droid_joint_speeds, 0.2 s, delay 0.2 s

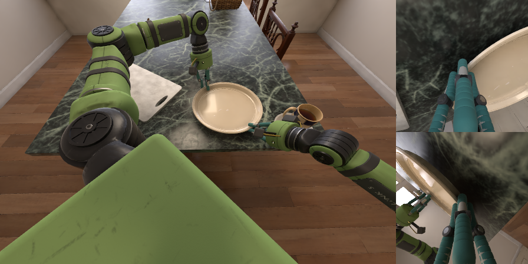R joints 76 34 -89 117 -112 40 -78, 433 86 42, 19 74 -65, -16 -63 -76, 9. L joints 91 67 -90 85 106 -88 67, 479 360 45, -4 -28 -96, 77 -62 15, 18. Torso joints 524. Camera 100 47 457, 37 36 -86, 69 -72 0

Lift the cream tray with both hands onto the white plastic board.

[0.07, -0.45, 0.02, -0.09, -0.13, 0.09, 0.25, 1.00, 0.05, 0.48, 0.09, 0.14, 0.00, -0.18, -0.13, 1.00, 0.000]
